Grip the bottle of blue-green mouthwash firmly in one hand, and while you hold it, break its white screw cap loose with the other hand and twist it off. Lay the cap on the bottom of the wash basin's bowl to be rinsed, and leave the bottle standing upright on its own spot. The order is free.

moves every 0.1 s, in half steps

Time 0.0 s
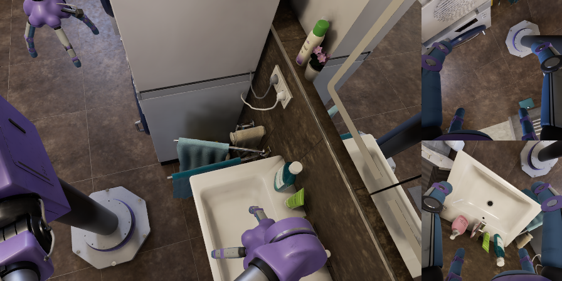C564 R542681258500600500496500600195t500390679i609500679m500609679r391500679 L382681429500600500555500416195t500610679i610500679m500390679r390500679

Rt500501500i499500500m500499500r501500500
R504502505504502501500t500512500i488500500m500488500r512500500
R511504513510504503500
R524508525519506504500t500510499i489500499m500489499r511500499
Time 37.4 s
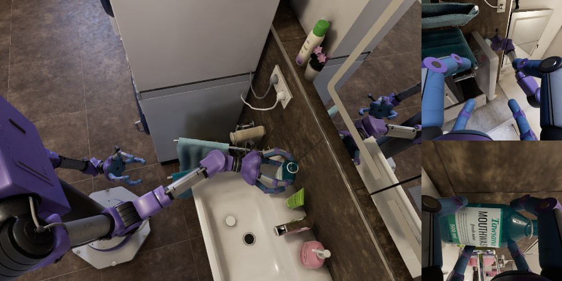C564 R591739331599501484489430429119t500424678i564497678m498562678r432502679 L428812355590459483478426564116t500567679i568500679m500432679r432499678

R510510503
hold
R500500500500500500500
hold
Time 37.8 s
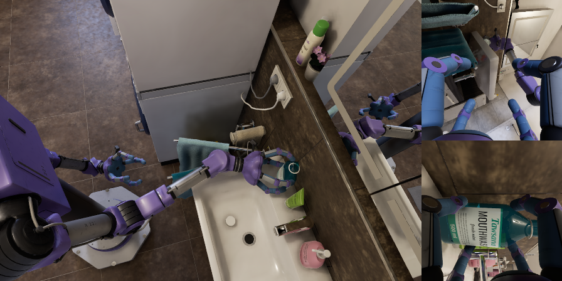C564 R592740331599502484490430429119t500424678i564498678m498562678r432502679 L428812355590459483478426564116t500567679i568500679m500432679r432499678

hold
R500500500498500499500t499533495i458523485
R502502497494500498500t499533495
R504504495491500499500t499533494
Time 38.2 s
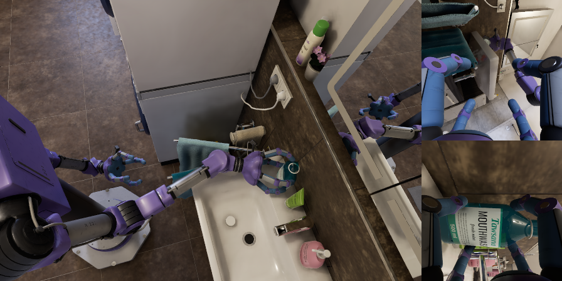C564 R592741331599501484489430430119t500424678i564498678m499562678r432502679 L428812355590459483478426564116t500567679i568500679m500432679r432499678

R502504497t499533494
R500506500
R500506500t499533494
R500506500t499533494
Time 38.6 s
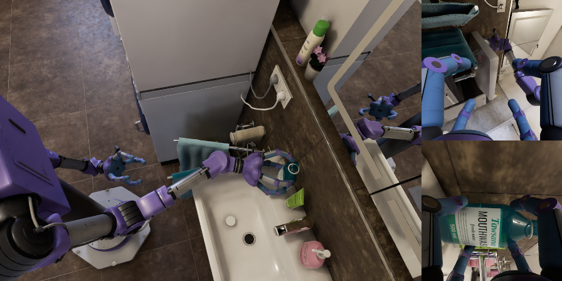C564 R592742331599500484489427432119t500424678i564498678m499562678r432502679 L428812355590459483478426564116t500567679i568500679m500432679r432499678

R500506500t499533494i459523485
R500508500t499533494
R500510500t499533494m524460484
R500498500t499533494
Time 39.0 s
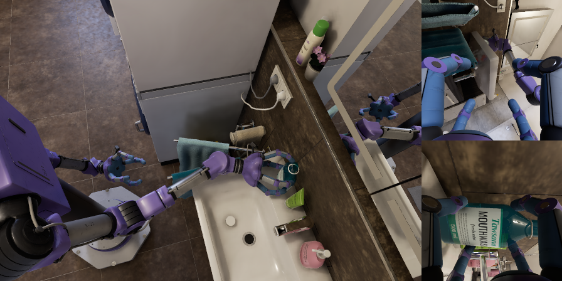C564 R593743331599500484489428432119t500424678i564499678m499563678r432503679 L428812355590459483478426564116t500567679i568500679m500432679r432499678

Rt499532494
Rt499533494
Rt499533494
Rt499533494r542474485
